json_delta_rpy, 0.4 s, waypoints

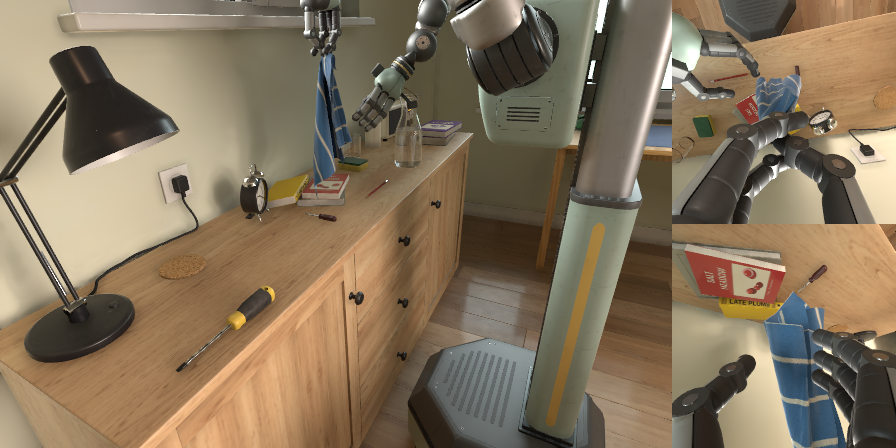R 457 13 470, 54 45 -71, -63 78 1, 57, tips 0 -38 145, 23 36 147, 0 37 146, -23 35 146. L 508 100 642, -1 1 -100, 25 97 0, 0, tips 0 -2 140, 23 13 140, 0 -16 149, -23 8 141. Base. Camera -34 970 667, 47 -77 -43, -86 -50 -6

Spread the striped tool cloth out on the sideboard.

{"right": {"position": {"x": 12.6, "y": 21.8, "z": -5.1}, "rotation": {"roll": 0.6, "pitch": -0.5, "yaw": -7.5}, "grip": 0.33, "thumb": {"thumb_x": 0.0, "thumb_y": 10.4, "thumb_z": -1.2}, "index": {"index_x": 0.0, "index_y": -6.6, "index_z": -0.1}, "middle": {"middle_x": 0.0, "middle_y": -6.7, "middle_z": -0.1}, "ring": {"ring_x": 0.0, "ring_y": -6.0, "ring_z": 0.1}}, "left": {"position": {"x": -0.3, "y": 1.4, "z": 0.2}, "thumb": {"thumb_x": 0.0, "thumb_y": -14.6, "thumb_z": -10.2}, "index": {"index_x": 0.0, "index_y": 0.9, "index_z": -0.5}, "middle": {"middle_x": 0.0, "middle_y": 22.9, "middle_z": -8.6}, "ring": {"ring_x": 0.0, "ring_y": 0.1, "ring_z": -0.6}}, "base": {"forward": -0.5, "left": -0.2, "turn_left": 0.0}}
